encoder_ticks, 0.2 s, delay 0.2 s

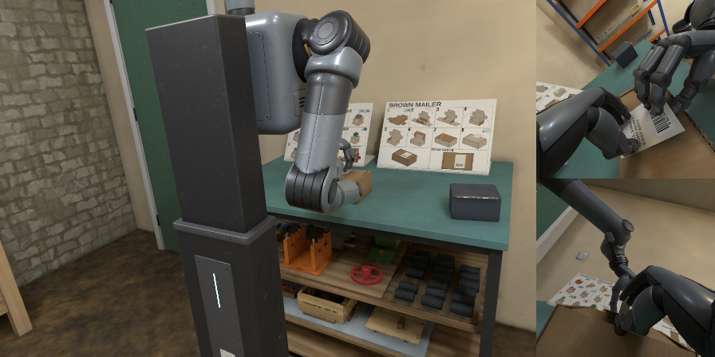R joints -31 -2 -16 101 153 -31 -147, 444 -11 110, 82 41 -40, 47 -8 88, 24, tips 16 25 123, 25 65 124, 6 66 125, -14 66 121. L joints 52 39 -70 95 78 -46 -27, 524 -20 96, 0 0 -100, -11 99 0, 36, tips 17 -18 124, 26 -72 124, 6 -71 124, -15 -74 121. Torso joints 760. Base. Camera -665 -506 482, 79 53 -30, 53 -84 -10
1692,2025,1861,3200,3794,1695,380,24,16,25,123,25,65,124,6,66,125,-14,66,121,2635,2492,1253,3129,2936,1523,1743,36,17,-18,124,26,-72,124,6,-71,124,-15,-74,121,760,0,0,2048

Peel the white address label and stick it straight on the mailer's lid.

1688,2029,1857,3206,3794,1703,384,22,20,27,123,25,65,124,6,65,125,-14,66,121,2626,2482,1248,3103,2946,1532,1719,33,17,-23,124,26,-71,124,6,-72,124,-15,-74,121,759,0,0,2048
